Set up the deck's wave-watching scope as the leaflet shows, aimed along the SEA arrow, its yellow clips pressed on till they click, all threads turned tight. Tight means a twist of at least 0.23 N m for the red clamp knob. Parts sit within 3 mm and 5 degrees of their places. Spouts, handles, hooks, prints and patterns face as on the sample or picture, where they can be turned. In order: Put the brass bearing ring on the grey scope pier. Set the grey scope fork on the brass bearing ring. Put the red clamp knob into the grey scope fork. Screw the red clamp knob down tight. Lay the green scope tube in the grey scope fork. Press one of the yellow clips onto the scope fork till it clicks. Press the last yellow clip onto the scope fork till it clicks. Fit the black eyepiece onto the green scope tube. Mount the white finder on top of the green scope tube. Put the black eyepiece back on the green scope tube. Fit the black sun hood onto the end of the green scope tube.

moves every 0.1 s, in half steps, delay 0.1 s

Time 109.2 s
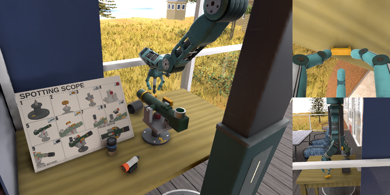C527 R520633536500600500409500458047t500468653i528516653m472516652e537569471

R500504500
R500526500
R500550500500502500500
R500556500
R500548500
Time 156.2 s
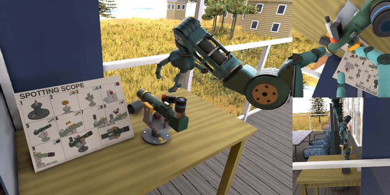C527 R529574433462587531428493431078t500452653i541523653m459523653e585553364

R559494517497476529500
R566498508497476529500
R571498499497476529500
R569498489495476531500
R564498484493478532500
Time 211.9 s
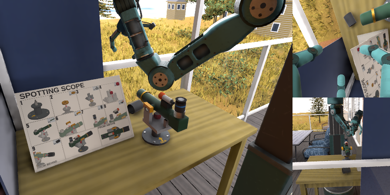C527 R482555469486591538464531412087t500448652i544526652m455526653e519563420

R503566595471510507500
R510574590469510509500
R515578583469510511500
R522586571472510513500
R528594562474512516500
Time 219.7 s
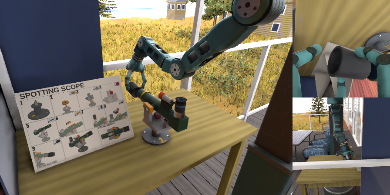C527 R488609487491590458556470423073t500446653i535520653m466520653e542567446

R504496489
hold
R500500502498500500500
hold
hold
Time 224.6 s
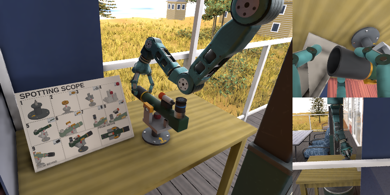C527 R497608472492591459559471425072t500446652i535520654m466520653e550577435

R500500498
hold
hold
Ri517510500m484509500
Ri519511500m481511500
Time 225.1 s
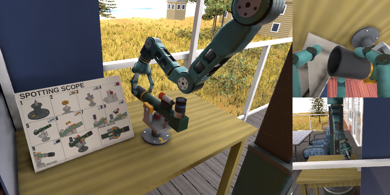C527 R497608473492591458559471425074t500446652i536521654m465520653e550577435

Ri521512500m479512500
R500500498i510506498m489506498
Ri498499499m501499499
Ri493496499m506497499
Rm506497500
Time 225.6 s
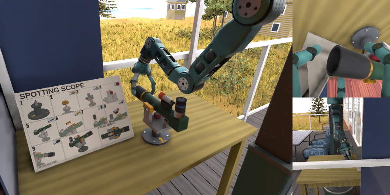C527 R497608472492591458559471425097t500446653i550529653m450529653e550577435

hold
Rm502499500
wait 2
R500468500t500494500i505503500m495503500
R500434500502500502500t500488500i510506500m490506500
R504422497508500509500t500483500i514508500m486508500
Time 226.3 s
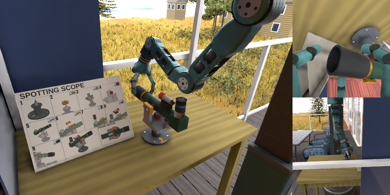C527 R497604472492591459559471425098t500443653i550529653m451528653e548576437

R509426492513500516500t500484500i515509500m484509500
R514430488518500521500t500483500i516509500m484509500
R516432487520500523500t500487500i512507500m488507500
R516436485522500525500t500493500
R514442486520500523500t500497500m498501500
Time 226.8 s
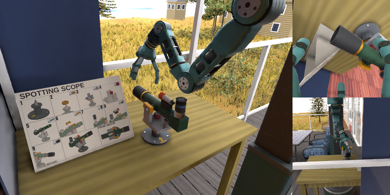C527 R499585470476593473562493422148t500417653i572542653m428542653e552578435

R511464490512498514500
hold
hold
hold
R498500500
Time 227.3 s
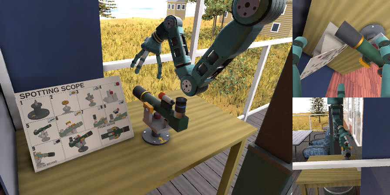C527 R501579469468593480563505422148t500415653i573542653m427542653e553579434

hold
hold
hold
hold
hold
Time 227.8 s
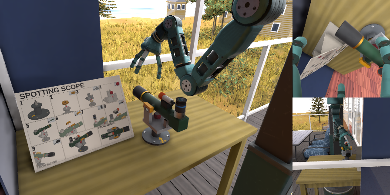C527 R501578469468593480563505422148t500415653i573542653m427542653e553579434

hold
hold
hold
hold
hold
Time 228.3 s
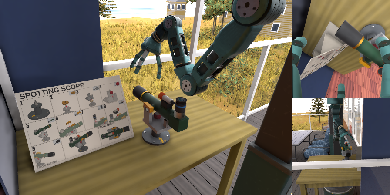C527 R501578469468593480563505422148t500415653i573542653m427542653e553579434

done
